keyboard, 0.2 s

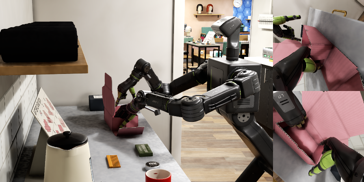R -59 474 1997, -2 97 23, -91 7 -42, 71, tips 15 -12 123, 15 104 124, 6 44 74, -10 40 66, -22 39 60. L -78 552 1816, -58 81 -9, 15 0 -99, 0, tips 16 -43 124, 21 -55 126, 5 -53 124, -12 -51 121, -27 -51 109. Base. Camera 576, 0 20 98, 100 0 0

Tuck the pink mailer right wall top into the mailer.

R> a3 r2 s7 k3 q8 l1 L> thumb 1 0 0 little 1 1 0
